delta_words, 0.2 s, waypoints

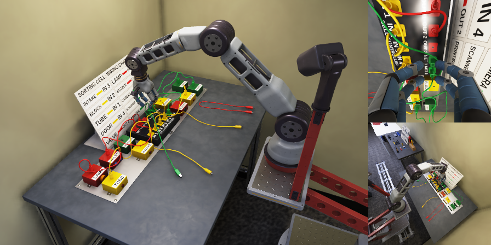R -190 803 1244, 10 98 17, -91 2 40, 22, tips 18 -19 146, 18 19 146, -18 19 146, -18 -20 147. Base. Camera 930, -1 60 80, 100 2 0

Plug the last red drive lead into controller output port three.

R right 16 up 14 away 2 tipnear 2 ccw 2 tipright 1 close 14t500504499i500494499m500494499r500507498 B500500500
